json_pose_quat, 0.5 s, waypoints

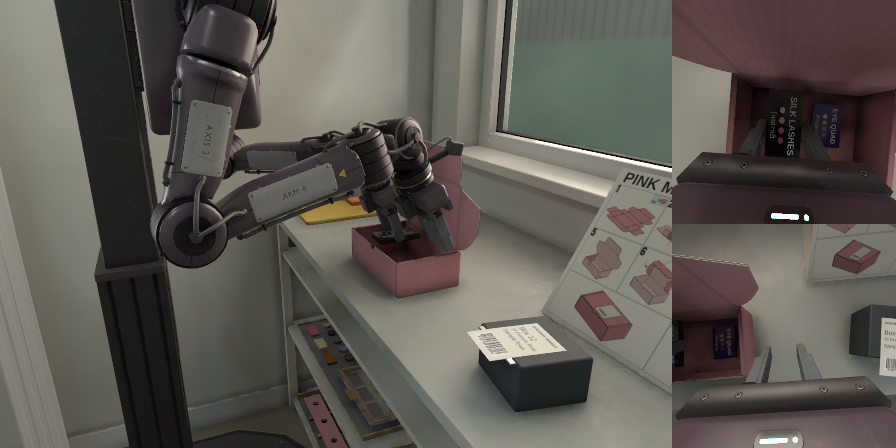R 417 -201 152, 43 -1 -90, 0 -100 1, 35. L 445 45 82, 34 1 -94, 1 -100 0, 49. Base. Camera -40 -933 477, 31 89 -32, 94 -34 -3
{"right": {"position": [0.417, -0.201, 0.152], "rotation": [0.003, 0.976, 0.000, 0.219], "gripper": 0.035}, "left": {"position": [0.445, 0.045, 0.082], "rotation": [0.003, -0.985, -0.006, -0.173], "gripper": 0.049}, "base": [0.000, 0.000, 0.000]}

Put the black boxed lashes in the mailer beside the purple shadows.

{"right": {"rotation": [0.004, 0.976, 0.000, 0.219]}, "left": {"position": [0.444, 0.045, 0.027], "gripper": 0.047}}
